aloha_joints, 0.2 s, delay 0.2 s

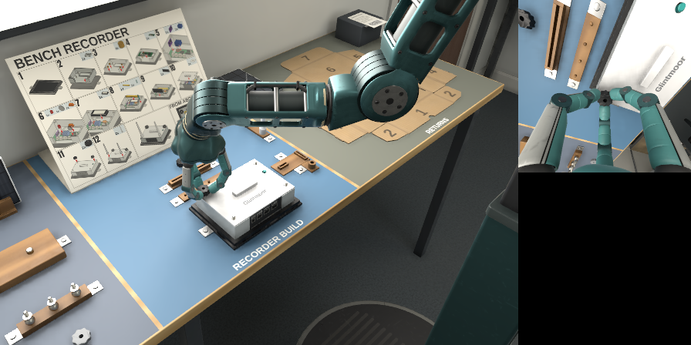R joints -49 13 78 -35 -69 -118, 392 273 869, 0 -1 -100, -99 10 0, 18, tips 0 -16 152, 16 9 152, -15 9 152. Torso joints 822. Base. Camera -182 643 1486, 56 -51 -65, -67 -74 1
[-0.864, 0.222, 1.360, -0.605, -1.211, -2.068, 0.12, 0.000, -0.016, 0.152, 0.016, 0.009, 0.152, -0.015, 0.009, 0.152, 0.822, 0.000, 0.000, 0.000]

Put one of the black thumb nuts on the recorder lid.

[-0.881, 0.443, 1.012, -0.652, -1.702, -1.228, 0.02, 0.000, -0.005, 0.147, 0.001, -0.001, 0.143, -0.001, 0.003, 0.145, 0.822, 0.000, 0.000, 0.000]
